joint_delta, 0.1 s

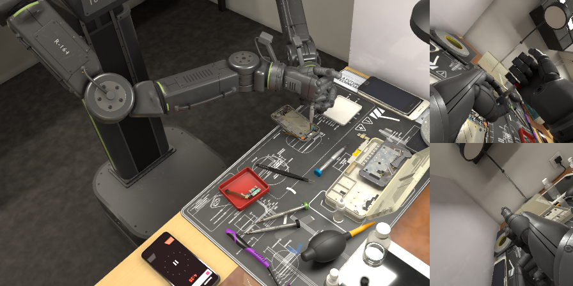R joints 46 0 -81 73 133 42 3, 565 209 159, 40 91 -5, 92 -40 0, 0, tips 46 84 65, 19 39 47, 4 38 45, -11 35 39, -24 37 53. L joints 29 48 -67 85 56 28 86, 547 147 85, 29 -96 0, -96 -29 -1, 0, tips 15 -30 90, 16 -45 91, 6 -38 53, -8 -36 47, -18 -35 43. Torso joints 705. Base. Camera 937 -415 763, -53 39 -75, 69 72 -11

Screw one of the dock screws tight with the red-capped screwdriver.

R499497501496495499506500t500500500i501502500m500502500r500501499l500501500 L626504348422359585708501t500494497i501507497m500500500r500500500l500500500 B500500500
